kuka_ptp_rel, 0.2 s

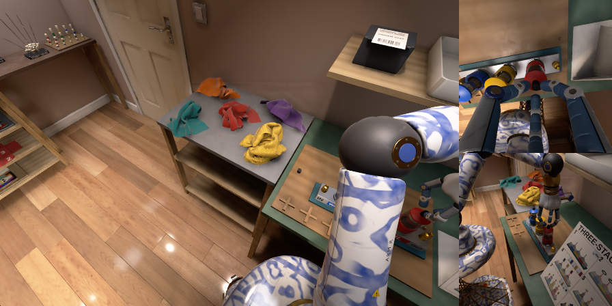R joints -36 44 -85 99 45 80 73, 470 -150 179, -1 -1 -100, -65 -76 1, 20, tips 0 -18 146, 15 9 147, -15 9 147. Torso joints 463. Base. Camera 4 192 682, 53 34 -78, 54 -84 0

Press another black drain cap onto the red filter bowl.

GRIP(21.2)
